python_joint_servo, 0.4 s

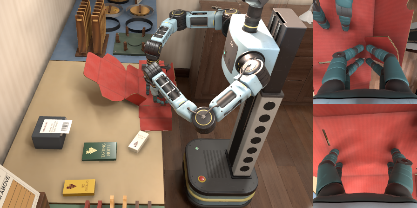R joints 79 22 -88 91 80 -88 -21, 468 -41 835, 0 0 -100, 1 100 0, 112, tips 19 -66 131, 19 66 131, -19 66 131, -19 -66 131. L joints 53 34 -54 100 85 -102 64, 409 87 851, -29 -28 -91, -95 -5 31, 4, tips 19 10 131, 19 -10 131, -19 -10 131, -19 10 131. Torso joints 628. Base. Camera 518 1216 1803, -5 -75 -66, -100 2 5
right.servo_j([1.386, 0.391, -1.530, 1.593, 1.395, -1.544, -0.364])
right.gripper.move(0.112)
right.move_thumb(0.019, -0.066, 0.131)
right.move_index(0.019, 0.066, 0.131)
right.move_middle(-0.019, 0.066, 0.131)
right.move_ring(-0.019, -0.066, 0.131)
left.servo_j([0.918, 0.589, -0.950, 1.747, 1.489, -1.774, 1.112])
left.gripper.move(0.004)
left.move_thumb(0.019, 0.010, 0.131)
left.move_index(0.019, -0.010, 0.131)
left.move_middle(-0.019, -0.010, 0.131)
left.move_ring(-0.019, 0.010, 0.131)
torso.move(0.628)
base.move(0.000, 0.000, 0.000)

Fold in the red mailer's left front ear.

right.servo_j([1.377, 0.390, -1.537, 1.586, 1.390, -1.537, -0.370])
right.gripper.move(0.101)
right.move_thumb(0.018, -0.065, 0.132)
right.move_index(0.019, 0.064, 0.132)
right.move_middle(-0.019, 0.063, 0.133)
right.move_ring(-0.019, -0.063, 0.132)
left.servo_j([0.966, 0.581, -1.020, 1.777, 1.492, -1.764, 1.123])
left.gripper.move(0.018)
left.move_thumb(0.019, 0.024, 0.131)
left.move_index(0.019, -0.022, 0.130)
left.move_middle(-0.019, -0.022, 0.131)
left.move_ring(-0.019, 0.022, 0.131)
